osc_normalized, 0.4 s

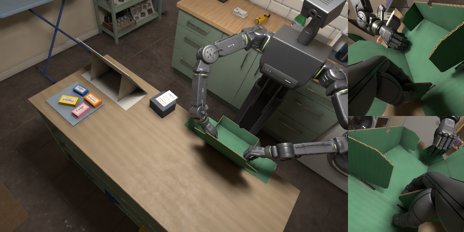R 491 -117 857, -15 4 -99, -2 100 5, 39, tips 13 13 105, 18 65 106, 4 65 105, -11 66 102, -23 67 91. L 503 119 902, 26 -6 -96, -10 99 -9, 4, tips 13 -26 104, 18 -44 105, 3 -42 106, -10 -45 102, -23 -45 92. Base. Camera 1210 35 1918, -51 -30 -81, -63 77 12

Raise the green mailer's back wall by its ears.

[0.000, 0.000, 0.000, 0.000, 0.000, 0.000, 0.14, 0.000, 0.000, 0.000, 0.000, 0.000, 0.000, 0.000, 0.000, 0.000, 0.000, 0.000, 0.000, 0.000, 0.000, 0.000, -0.101, -0.005, -0.103, 0.000, -0.033, -0.002, 1.00, 0.007, -0.079, -0.020, -0.003, 0.007, -0.013, 0.002, 0.022, -0.012, -0.001, 0.006, 0.002, -0.003, 0.008, -0.005, 0.000, 0.000, 0.000]
